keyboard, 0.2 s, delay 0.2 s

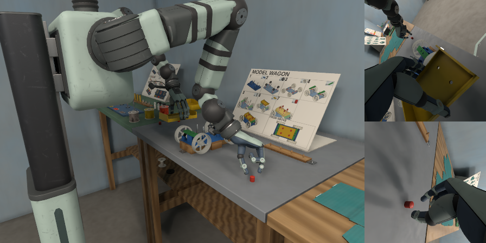R 187 338 630, 5 92 -38, 100 -3 5, 14, tips 12 21 105, 13 58 105, 6 37 62, -9 34 55. L -32 271 1010, 1 100 0, -48 0 87, 81, tips 13 11 103, 18 -83 105, 4 -83 105, -11 -83 102. Base. Camera 374, -1 28 96, 100 4 0

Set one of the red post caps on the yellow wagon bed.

L> d35 r6 s28 q1 x14 thumb -2 1 0 index 0 1 0
